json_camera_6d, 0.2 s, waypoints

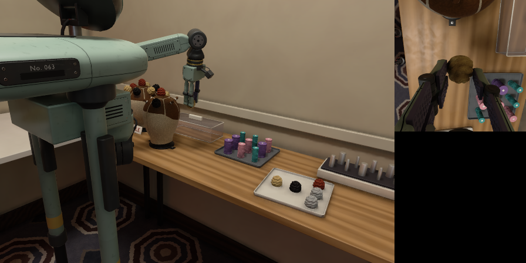R -21 -132 1169, -7 88 47, 58 -35 74, 37. Base. Camera 518, 3 -94 -34
{"arm": {"position": [-0.021, -0.132, 1.169], "rotation": [-0.814, -0.324, 0.481, 0.576, -0.346, 0.741], "gripper": 0.037}, "base": [0.000, 0.000, 0.000]}

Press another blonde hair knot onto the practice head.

{"arm": {"position": [-0.058, -0.155, 1.185], "rotation": [-0.847, -0.370, 0.382, 0.516, -0.398, 0.758], "gripper": 0.026}, "base": [0.000, 0.000, 0.000]}
